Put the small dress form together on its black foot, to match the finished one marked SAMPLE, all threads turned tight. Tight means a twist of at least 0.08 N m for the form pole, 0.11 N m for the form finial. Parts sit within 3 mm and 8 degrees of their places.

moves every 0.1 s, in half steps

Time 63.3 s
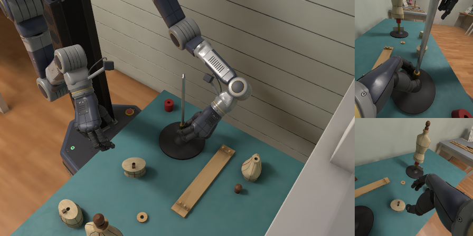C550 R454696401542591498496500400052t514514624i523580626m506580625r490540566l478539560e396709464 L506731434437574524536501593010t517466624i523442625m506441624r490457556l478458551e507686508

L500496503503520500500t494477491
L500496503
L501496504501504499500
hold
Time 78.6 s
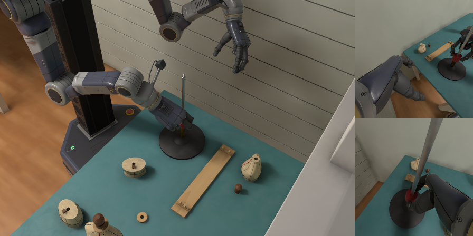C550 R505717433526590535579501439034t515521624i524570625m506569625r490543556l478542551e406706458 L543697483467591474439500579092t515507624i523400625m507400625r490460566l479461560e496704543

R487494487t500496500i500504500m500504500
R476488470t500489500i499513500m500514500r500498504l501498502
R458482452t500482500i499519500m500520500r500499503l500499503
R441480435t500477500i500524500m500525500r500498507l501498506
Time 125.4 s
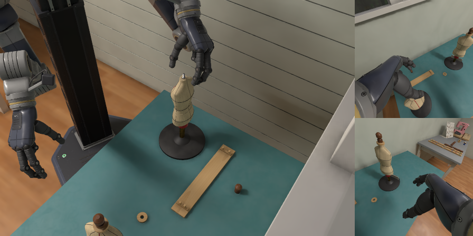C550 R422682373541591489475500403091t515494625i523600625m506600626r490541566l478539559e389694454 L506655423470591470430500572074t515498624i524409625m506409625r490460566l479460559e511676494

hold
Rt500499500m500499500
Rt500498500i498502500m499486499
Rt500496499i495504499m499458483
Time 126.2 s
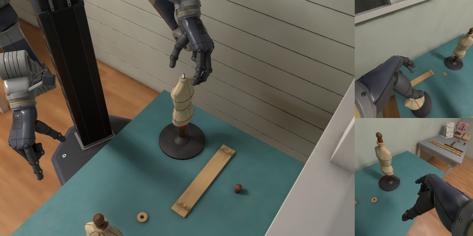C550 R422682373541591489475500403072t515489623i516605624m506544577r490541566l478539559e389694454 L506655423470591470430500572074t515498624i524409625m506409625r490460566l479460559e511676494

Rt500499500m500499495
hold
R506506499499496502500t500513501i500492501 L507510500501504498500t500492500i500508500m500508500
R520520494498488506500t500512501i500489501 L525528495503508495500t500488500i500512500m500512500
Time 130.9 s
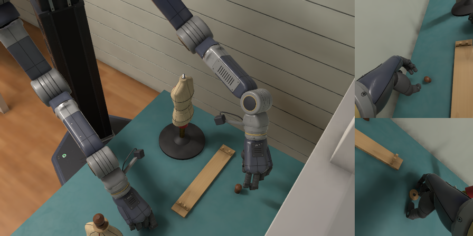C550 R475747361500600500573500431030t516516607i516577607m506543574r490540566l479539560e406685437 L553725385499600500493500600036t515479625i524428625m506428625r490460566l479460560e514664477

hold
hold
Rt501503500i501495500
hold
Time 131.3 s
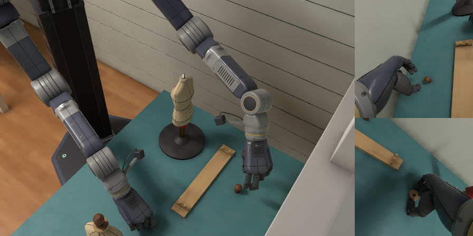C550 R475748361501600500573500431021t516522606i517572607m506543574r490540566l479539560e406685437 L553725385499600500493500600036t515479625i524428625m506428625r490460566l479460560e514664477

Rt500500501i500496501
Rt499496501i500496501
Ri500496500
Rt500496500i501495500
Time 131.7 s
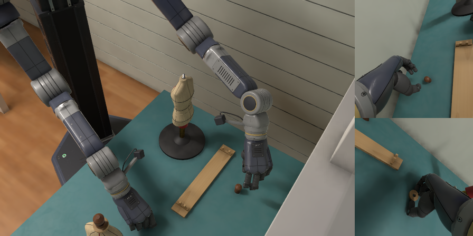C550 R475748361501600500573499431020t516521607i517567607m506543574r490540566l479539560e406685437 L553725385499600500493500600036t515479625i524428625m506428625r490460566l479460560e514664477

Ri500495500
Ri500496501
Ri500496500
Rt500502500i500499500r500500499
Rt500505499i500498499m500500497r500500497l500500497
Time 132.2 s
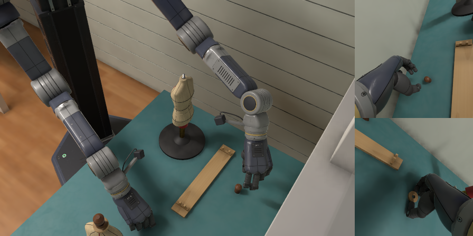C550 R475748361501600500573500431020t516519607i518562608m506543574r490540566l479539560e406685437 L553725385499600500493500600036t515479625i524428625m506428625r490460566l479460560e514664477

hold
Rt501505499i501496499m500500497r500500497
Rt500503499m500500497r500500497l501501498
Rm500500497r500500497l501501498
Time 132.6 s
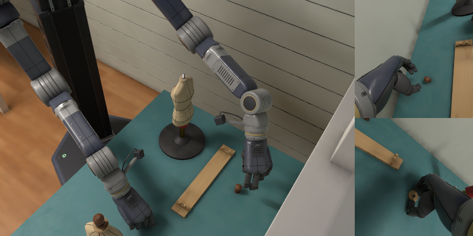C550 R475748361501600500573500431017t517522607i518564608m506543571r490540563l479539557e406685437 L553725385499600500493500600036t515479625i524428625m506428625r490460566l479460560e514664477

R498502503
R498498503m500500497r500500497l500500498
R498492503
R499482502
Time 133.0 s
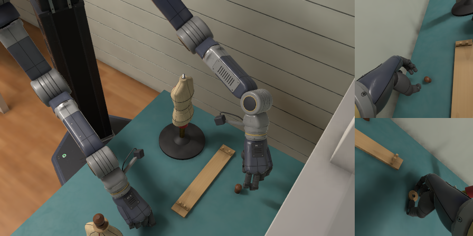C550 R475747362500600500573500431017t517522607i518564608m506543567r490540559l479540554e406685438 L553725385499600500493500600036t515479625i524428625m506428625r490460566l479460560e514664477

R497474501m500501498r500501499l500501498
R499458504
R502436511500498500500e508500510
R510420525500494500500r499501499
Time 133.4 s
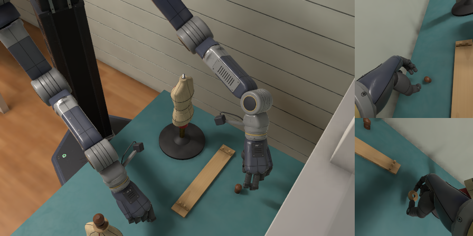C550 R476738362500600500573500432017t517522607i518564608m506544565r490541558l478541552e406685439 L553725385499600500493500600036t515479625i524428625m506428625r490460566l479460560e514665477

R517420547500490500500
R522422562500488500500
R524422566502488501500
R526422567502488501500
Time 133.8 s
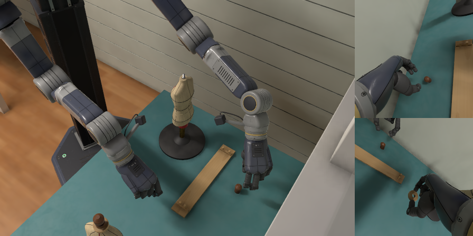C550 R480723372500600499578499437017t517522607i518564608m506544565r490542558l478541552e406686444 L553725385499600500493500600036t515479625i524428625m506428625r490460566l479460560e514665477

R527422568500488500500
R526422567500488500500
R526422567503488499500
R526424567503490499500
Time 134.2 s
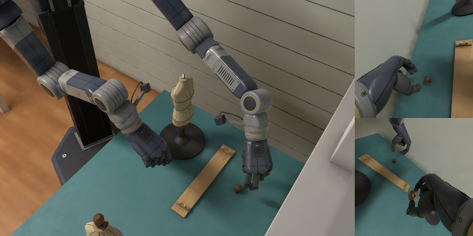C550 R486704389501600500583499445017t517522607i518564608m506544565r490542558l478541552e409685446 L553725385499600500493500600036t515479625i524428625m506428625r490460566l479460560e514665477

R526424567500492500500
R526422567500494500500
R526422567502496501500e542474513
R524424566502496501500e545472515
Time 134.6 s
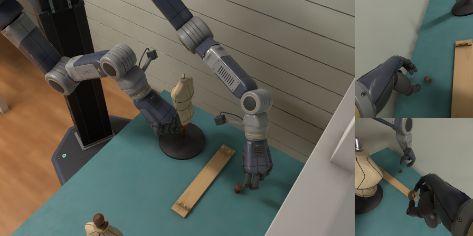C550 R493687403501600500586499449017t517522607i518564608m506544565r490542558l478541552e416681448 L553725385499600500493500600036t515479625i524428625m506428625r490460566l479460560e514664477

R523424567
R524424566500498500500
R524424566500498500500
R521434556500498500500
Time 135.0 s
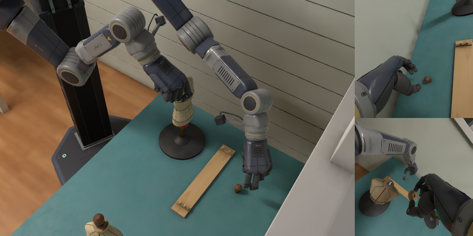C550 R499671418501600500587499450017t517522607i518564608m506544565r490542558l478541552e425674451 L553725385499600500493500600036t515479625i524428625m506428625r490460566l479460560e514665477

R515448543
R507468526
R501486513
hold
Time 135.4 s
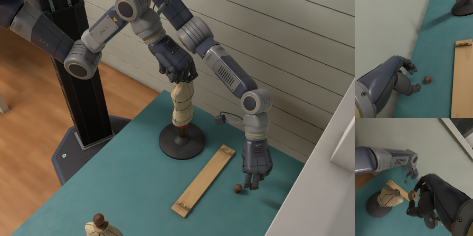C550 R501663424500600500587500451017t517522607i518564608m506544565r490542558l478541552e430670453 L553725385499600500493500600036t515479625i524428625m506428625r490460566l479460560e514665477

hold
hold
hold
Ri500494497r500501500
hold
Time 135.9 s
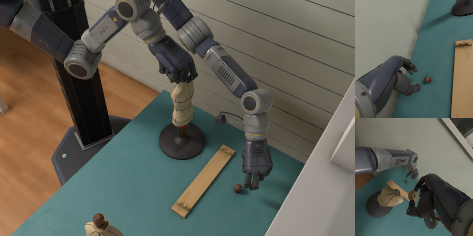C550 R501663424500600500587500451017t517522607i518564608m506544565r490542558l478541552e430670453 L553725385499600500493500600036t515479625i524428625m506428625r490460566l479460560e514665477

hold
R507504519500498500500
R516508537
R519510544498498499500
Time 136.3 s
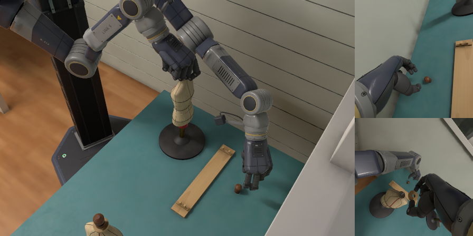C550 R504665429500600500588500452017t517522607i518564608m506544565r490542558l478541552e430670454 L553725385499600500493500600036t515479625i524428625m506428625r490460566l479460560e514665477

R516508537
R507512522
R500514507
R497514501
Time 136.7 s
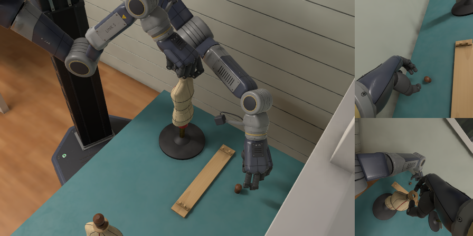C550 R506668433501600499588499452017t517522607i518564608m506544565r490542558l478541552e429671456 L553725385499600500493500600036t515479625i524428625m506428625r490460566l479460560e514665477

R497512501
R497512501
R497512501
R497514501
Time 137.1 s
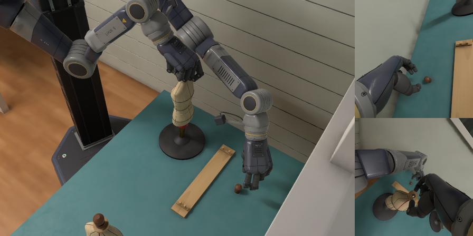C550 R506671433501600500588499452017t517522607i518564608m506544565r490542558l478541552e427673456 L553725385499600500493500600036t515479625i524428625m506428625r490460566l479460560e514665477

R497512501t498501500i501494497
R497506501
hold
hold
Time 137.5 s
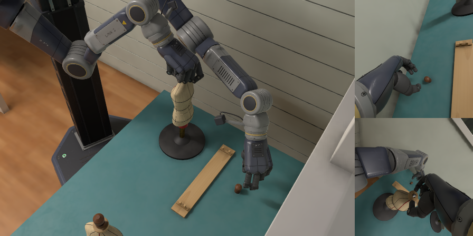C550 R506672433501600500588499452017t516522607i518564608m506544565r490542558l478541552e427674456 L553725385499600500493500600036t515479625i524428625m506428625r490460566l479460560e514665477

Rt500501500i501497499 L490518501
R496498499t501500500i500500501 L481538500501502498500
Rt500498500i500502500 L476548501
Rt499497500i499503500 L478548500
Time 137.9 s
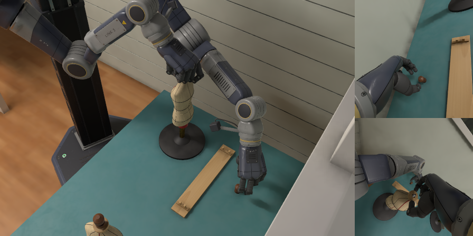C550 R506672433501600500588499452020t516521607i518565608m506544565r490542558l478541552e427674456 L550733385500600501494499600036t515479625i524428625m506428625r490460566l479460560e511666476

Rt499496500i500504499 L487542501
R497498501t499493502i499511499m500500502r500500502l500500502 L494530501
R498490503i499511500m500499505 L499514502
R496476502t500499499m500500506r500497504l500498505
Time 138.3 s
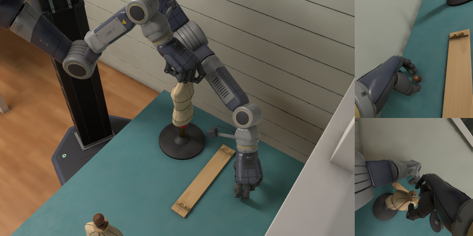C550 R506671433501600500588499452032t515514609i517576608m506544568r490542560l478541554e427673456 L549739385500600500494500600036t515479625i524428625m506428625r490460566l479460560e509666473

R492452497501502498500i499503500m500500506r500498504
R486438488502504497500t501502498m500500505r500500503l500500503
R459464464507510493500r500501503l501500502 L496498502
R432502439514516490500r500500502
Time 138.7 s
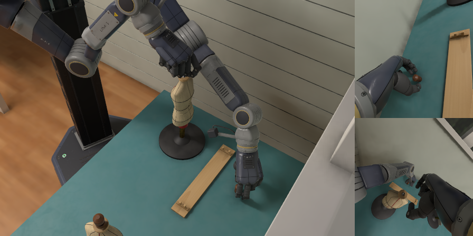C550 R500662428505600503585498447030t516516607i516578608m506544574r490541564l478540558e430670455 L549739385500600500494500600036t515479625i524428625m506428625r490460566l479460560e509666473

R419524426516520487500r500500502e458542487
R419528426516520487500r500500501l500500501e454540489
R420530429515520488500r500499501e455536488
R420530429515520488500r500499501
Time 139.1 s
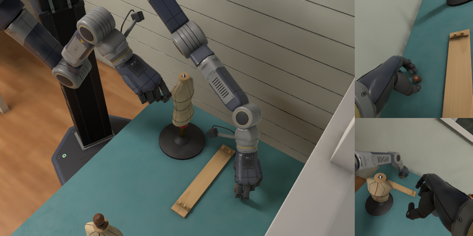C550 R485668414515598513577497436030t516516607i516578608m506544574r490541565l479540559e420679452 L549739385500600500494500600036t515479625i524428625m506428625r490460566l479460560e509666473

R420532429516520487500
R420530429518520488500
R420530429517520489500
R423528431515520488500
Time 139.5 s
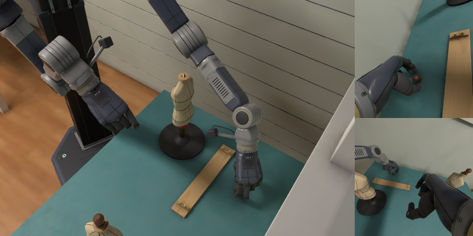C550 R467675396528593522564499423030t516516607i516578608m506544574r490540566l478540559e410685449 L549739385500600500494500600036t515479625i524428625m506428625r490460566l479460560e509666473

R438524445511516490500
R456516462507512493500
R477508480
hold
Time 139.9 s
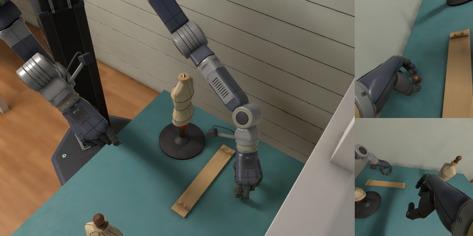C550 R459678389534591524558500419030t516516607i516578608m506544574r490540566l478540559e406687448 L549739385500600500494500600036t515479625i524428625m506428625r490460566l479460560e509666473

R499500502500500500500
hold
Lt500495500i500504500m500504500
Lt500494500i500505500m500505500
Li500505500m500505500
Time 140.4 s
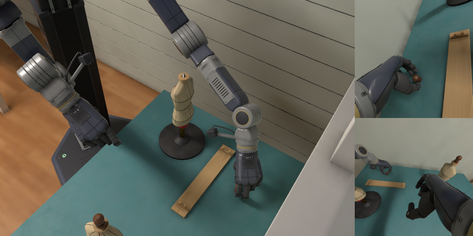C550 R459679389534591525558500419030t516516607i516578608m506544574r490540566l478540559e406687448 L549739385500600500494500600028t515474625i524432625m506431625r490460566l479460560e509666473

R497498501 Lt500495500i500505500m500505500
Lt500495500i500505500m500505500
Lt500495500i500505500m500505500
Lt500495500i500505500m500505500
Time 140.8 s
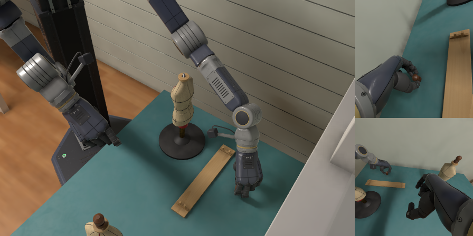C550 R459678389534591525558500419030t516516607i516578608m506544574r490540566l478540559e406687448 L549739385500600500494500600017t515469625i524437626m506437625r490460566l479460560e509666473

Lt500500499i500505500m500505500
Lt500496498i500502499m500501499
Lt501489497i499503499m500503498r500500498l500500498
Lt502481495i499505498m500505497r500500497
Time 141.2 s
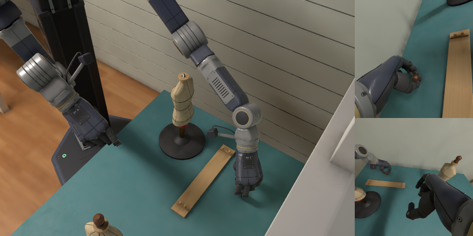C550 R459678389534591525558500419030t516516607i516578608m506544574r490540566l478540559e406687448 L549739385500600500494500600015t515468624i524439625m506438625r490460565l478460559e509666473

Lt502482495i498507498m500507497l501500497
Li498509497m500509497r500500497
Lr500500497l501499498
Lt501489497i499507498m499507498r500500497l501500498
Lr500500497l500500498
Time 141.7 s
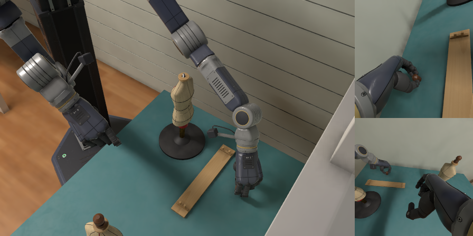C550 R459678389534591525558500419030t516516607i516578608m506544574r490540566l478540559e406687448 L549739385500600500494500600014t515467624i524439625m506438625r490460561l479460556e509666473

Li499506498r500500497l500500498
L496494502m500506497l500500498
L496480502r500499497l500499498
L498462503
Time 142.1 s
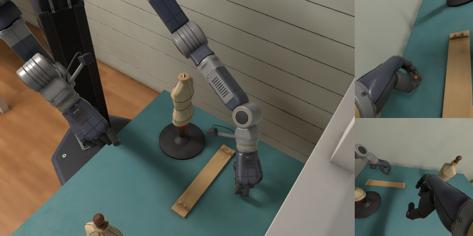C550 R459679389534591525558500419030t516516607i516578608m506544574r490540566l478540559e406687448 L549738385500600500494500600014t515468624i524439625m506438625r490460558l479460553e510667474

L496436507498498499500
L491418513500496500500t500488496r500499499l500499498e518510543
L480414527500492500500t500487496i499506498e517516551
L471414541500488500500t501485495i499507497m500507497r499498499
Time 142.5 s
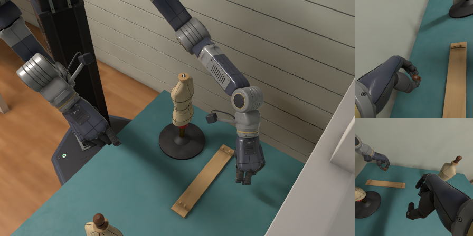C550 R459678389534591525558500419030t516516607i516578608m506544574r490540566l478540559e406687448 L547722388501600500490500600014t515468624i524439625m506438625r490459556l478458551e513670484

L467414547502486501500t501483494i499508497m500508496
L466412549502484501500m500508497
L464414548502484501500
L464414548502484501500t501484495
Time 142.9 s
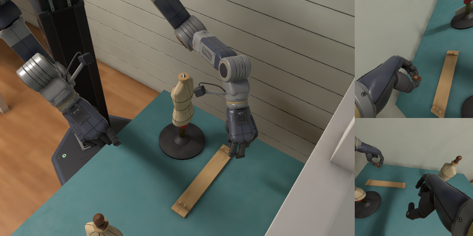C550 R459678389534591525558500419030t516516607i516578608m506544574r490540566l478540559e406687448 L540703398501600500479501598014t515467624i524439625m506438625r490457556l478458551e512676494

L464414551502484501500
L463416553502484501500
L462418554502484501500
L458420556502484501500e512492508
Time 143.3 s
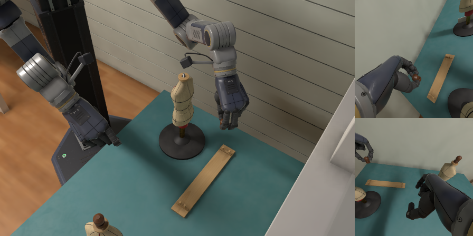C550 R459678389534591525558500419030t516516607i516578608m506544574r490540566l478540559e406687448 L533685410501600500466501594014t515467624i524439625m506438625r490457556l478458551e511677498

L456424560502482501500
L457426563502480501500
L455430566502478501500
L454434568502478501500
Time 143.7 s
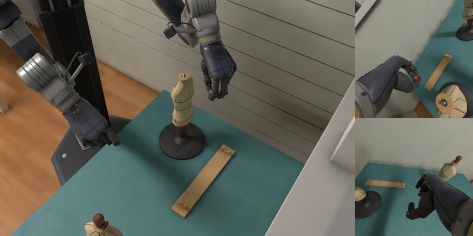C550 R459678389534591525558500419030t516516607i516578608m506544574r490540566l478540559e406687448 L525671422501600499454501589014t515467624i524439625m506438625r490457556l478458551e513676499

L452438567502480501500e528472494
L452440562502480501500e567432522
L461452553502484501500e586406544
L472466544503488502500e573406545
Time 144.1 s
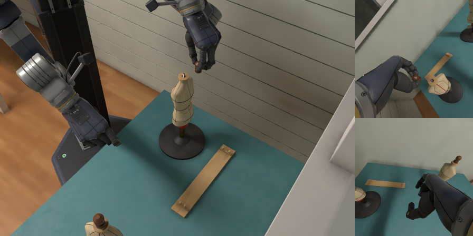C550 R459678389534591525558500419030t516516607i516578608m506544574r490540566l478540559e406687448 L515657437501600499440501580014t515467624i524439625m506438625r490457556l478458551e525664503

L484480525503492502500e541438525
L493492507e514474507
L496498499t501488497i499506499m500507497
Lt501489497i499505499
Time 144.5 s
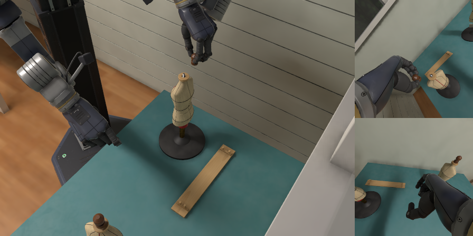C550 R459679389534591525558500419030t516516607i516578608m506544574r490540566l478540559e406687448 L513655440500600500437500577014t515467624i524439625m506438625r490457556l478458551e530656507

hold
hold
hold
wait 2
L498500499
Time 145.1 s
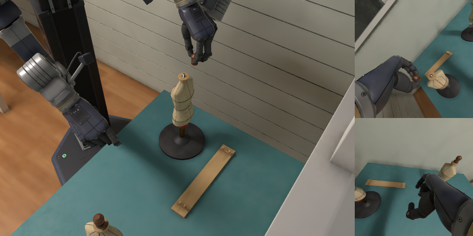C550 R459678389534591525558500419030t516516607i516578608m506544574r490540566l478540559e406687448 L513655440500600500437500578014t515468624i524439625m507438625r490457556l478458551e530656507

hold
hold
L480504490498500499500e506490494
L464508479496500499500e510478488
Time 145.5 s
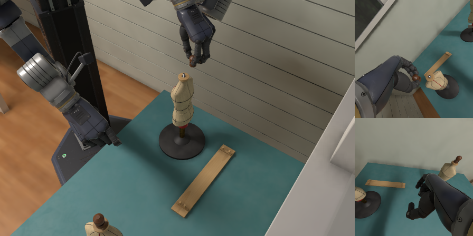C550 R459679389534591525558500419030t516516607i516578608m506544574r490540566l478540559e406687448 L510656438500600500437501577014t515468624i524439625m507438625r490457556l478458551e530655506

L460510477e513472487
L465510480497502498500e512472489
L479510489e508480498
L492512497e505490510
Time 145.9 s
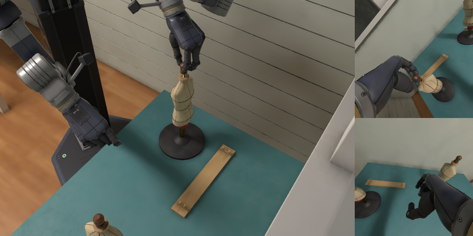C550 R459678389534591525558500419030t516516607i516578608m506544574r490540566l478540559e406687448 L505659434501600498437503578014t515468624i524439625m507438625r490457556l478458551e533650504

L496514502e503494517
L498514503e503494517
Lt502488496
L497502501
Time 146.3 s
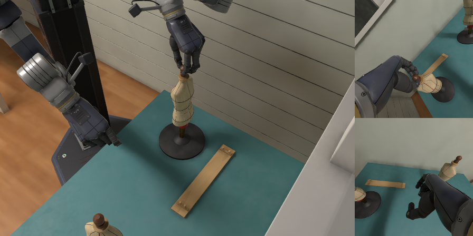C550 R459678389534591525558500419030t516516607i516578608m506544574r490540566l478540559e406687448 L505661434501600498437503578014t515468624i524439625m507438625r490457556l478458551e534648507

Li498506498
hold
L497500501500506500500t502485496i498507498m499508497e502494511
L499500502502544501500t503483495i499508497m499509496e505488558
L498500503502584501500e500488598
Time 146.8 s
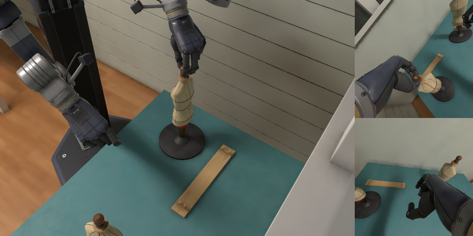C550 R459679389534591525559500419030t516516607i516578608m506544574r490540566l478540559e406687448 L505661434500600499456501590014t516467624i524439625m506439625r490457556l478458551e534647513

L498500503499598502500m500508497e499470604
L499500502497598501500t501484495e501450582
L499500502497598501500e500472540
L500500500499600502500
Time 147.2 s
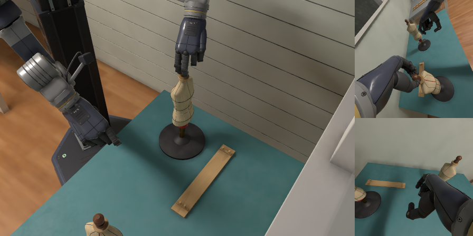C550 R459678389534591525558500419030t516516607i516578608m506544574r490540566l478540559e406687448 L506661435499600499528502596013t517467624i524439625m506438625r490457556l478458551e535640529

L500500500499602502500
L500500500499606502500
L498500499500610500500e513490418
L498500499498612499500t499484495i498509497
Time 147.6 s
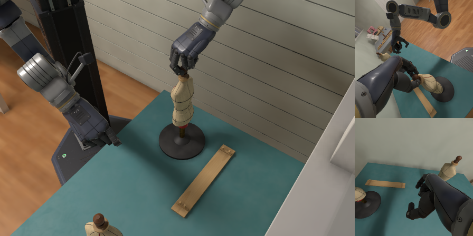C550 R459679389534591524558500419030t516516607i516578608m506544574r490540566l478540559e406687448 L506661434498600500589502546013t517467624i524439625m506439625r490457556l478458551e536641516

L498500499500612500500e510452404
L497500498500612500500e509414406
L497500498501610498500e501390415
Re506496502 L497500498499610497500e487386410
